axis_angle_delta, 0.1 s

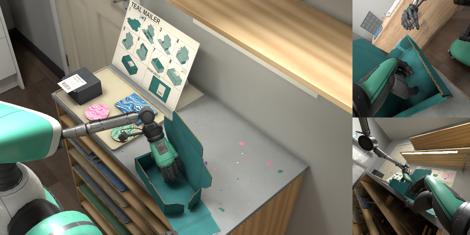R 353 -150 838, 46 75 -47, 31 35 88, 16, tips 15 31 124, 21 62 126, 4 63 126, -12 64 122, -28 65 109. L 521 51 838, 9 -3 -100, 21 98 -1, 37, tips 15 -20 124, 21 -71 125, 4 -73 125, -13 -73 121, -27 -75 109. Base. Camera -103 -717 2083, 47 53 -70, 75 -66 1

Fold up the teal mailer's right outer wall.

right position: 0.0 0.0 -4.1; rotation: 0.62 -0.67 -0.40 9.9; gripper: 1.7; thumb: 0.0 0.0 0.0; index: 0.0 0.0 0.0; little: 0.0 0.0 0.0
left position: 0.0 0.2 -1.1; rotation: 0.30 0.95 0.00 0.5; gripper: 3.6; thumb: 0.0 -0.1 0.0; index: 0.0 -0.1 0.0; middle: 0.0 0.0 0.0; ring: 0.0 0.0 0.0; little: 0.0 0.0 0.0
base: 0.0 0.0 0.0
